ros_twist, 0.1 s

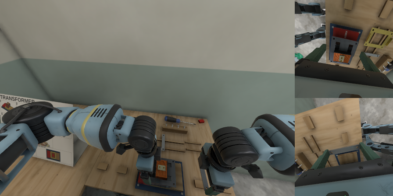R 314 -214 101, 0 -1 -100, -99 16 0, 95. L 348 -13 103, -2 -12 -99, 98 -19 0, 106. Head 0 38. Camera 182 1 564, 79 0 -62, 0 -100 0

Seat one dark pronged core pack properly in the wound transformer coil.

right_twist: {linear: {x: 0.000, y: 0.000, z: 0.000}, angular: {x: 0.00, y: 0.00, z: 0.00}}
right_gripper: {position: 0.085}
left_twist: {linear: {x: 0.000, y: -0.010, z: -0.074}, angular: {x: -0.02, y: -0.01, z: 0.00}}
left_gripper: {position: 0.106}
head: {pan: 0.00, tilt: 0.00}
